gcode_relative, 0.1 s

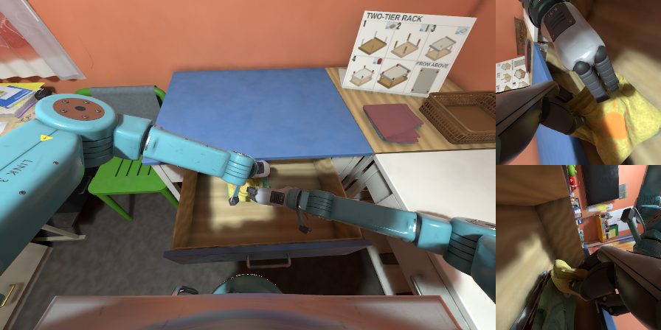R 444 -30 721, 56 35 -75, -5 92 39, 1, tips 16 41 123, 21 57 125, 4 58 124. L 511 -7 759, 50 34 -80, -27 93 23, 0, tips 14 -43 122, 23 -57 125, 3 -56 125. Base. Head 0 55. Camera 165 0 1290, 57 0 -82, 0 -100 0

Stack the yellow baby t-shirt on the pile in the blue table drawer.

T1 G91 G1 X0.1 Y-0.6 Z-0.6 A0.0 B0.0 C0.0 S0.0
T2 G91 G1 X0.2 Y-1.0 Z-0.3 A0.1 B-0.2 C-0.1 S0.0
